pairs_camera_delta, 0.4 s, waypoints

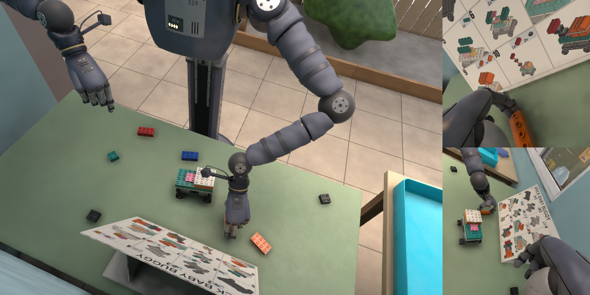R -319 -126 741, -8 59 81, 62 66 -42, 28, tips 15 17 124, 15 76 126, 7 44 74, -10 40 66, -21 39 60. L 26 247 894, -7 58 81, 1 -81 58, 65, tips 15 -7 124, 24 -86 125, 6 -87 125, -10 -40 66, -21 -39 59. Base. Camera 883, 8 -58 -81

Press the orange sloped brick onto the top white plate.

R: position x=+0 y=+0 z=+0 grip=+1 thumb thumb_x=+0 thumb_y=-1 thumb_z=+0 index index_x=+0 index_y=+1 index_z=+0 middle middle_x=+0 middle_y=+0 middle_z=+0 ring ring_x=+0 ring_y=+0 ring_z=+0 little little_x=+0 little_y=+0 little_z=+0 | L: position x=+0 y=+0 z=+0 grip=-19 thumb thumb_x=+0 thumb_y=-13 thumb_z=+0 index index_x=+0 index_y=+7 index_z=+0 middle middle_x=+0 middle_y=+7 middle_z=-1 ring ring_x=+0 ring_y=+0 ring_z=-2 little little_x=+0 little_y=+0 little_z=-2 | base forward=+0 left=+0 turn_left=+0.0
